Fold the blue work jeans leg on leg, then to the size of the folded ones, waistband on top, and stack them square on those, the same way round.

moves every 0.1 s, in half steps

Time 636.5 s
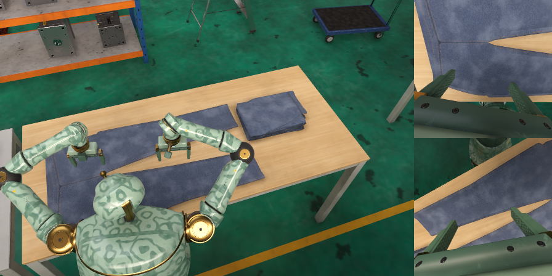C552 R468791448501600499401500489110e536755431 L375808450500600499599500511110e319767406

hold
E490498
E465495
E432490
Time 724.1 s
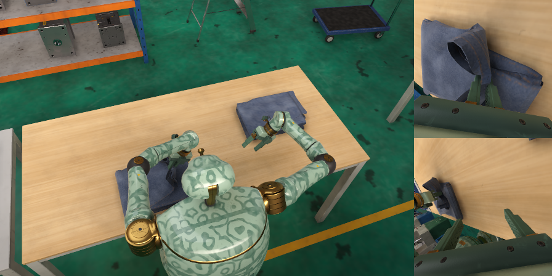C552 R555830492439576479572565525085e625786441 L461849472455588484583548530011e434785432

L519508505503502497500
L517506505504502495500
L516504502502500494500
L513502504502500494510
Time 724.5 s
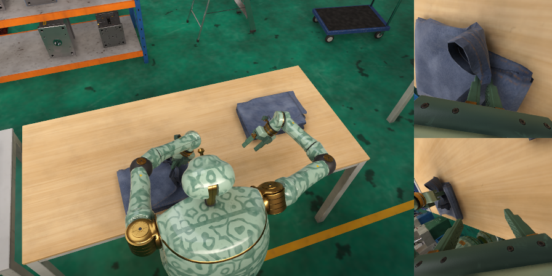C552 R555830492439576479572565525085e625786441 L464851474458589485584545530011e436786432

L513500504506500485506
L513498504509500476513
L512498503510500472500e456520488
L513498504510500472522
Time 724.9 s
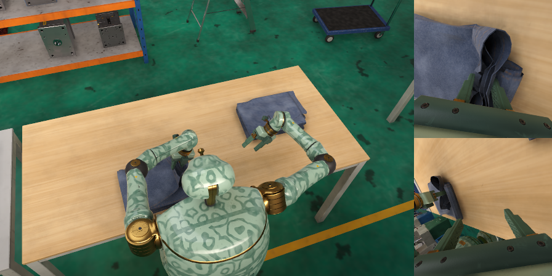C552 R555830492439576479572565525085e626786441 L467851475472596490590529532034e430789431

L513500506509500476500
L513500506507500481514
L515500504507500483500
L517502505507500481514
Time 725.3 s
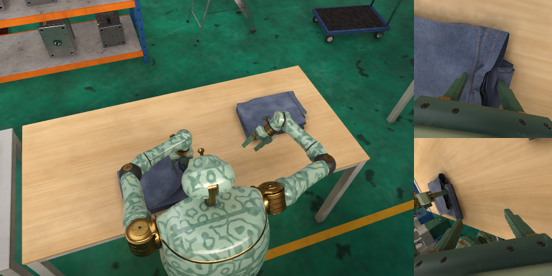C552 R555830492439576479572565525085e626786441 L471851476488599496594513533062e424792428

L517502505507500481500
L519500505505500483500
L521498508503498490500
L525498507
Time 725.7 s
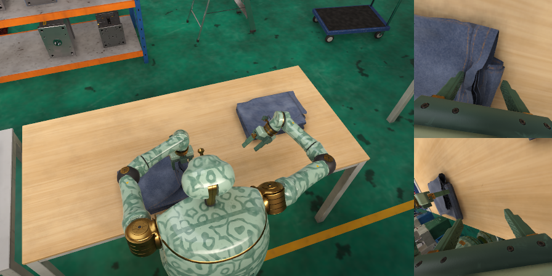C552 R555830492439576479572565525085e625786441 L474851477499600500594501533076e423795427

L529496508
L531494509
L530494511
L530494511
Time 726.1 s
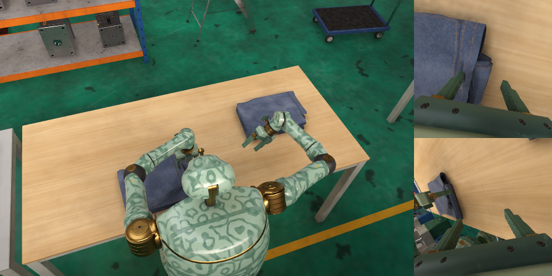C552 R555830492439576479572565525085e625786441 L482850480500600500594501534076e429794429

L531494509
L529496508
L526498510
L526498510
